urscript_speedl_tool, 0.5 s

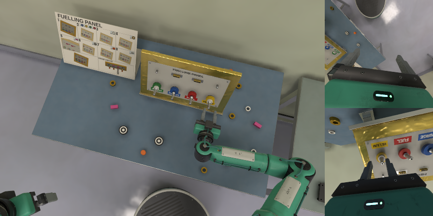R 219 1137 284, 24 37 90, -97 0 26, 39. L -338 690 -80, 0 100 0, -91 0 -42, 110. Base. Camera 1324, 0 97 26, 100 0 0

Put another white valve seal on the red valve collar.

speedl(in_tool([0.077, -0.163, -0.037, 0.01, 0.68, 0.00]), a=5) # right
rq_move(153) # right
speedl(in_tool([0.001, -0.001, 0.000, 0.00, 0.00, 0.00]), a=5) # left
rq_move(0) # left
set_base([0.000, 0.000, 0.000])
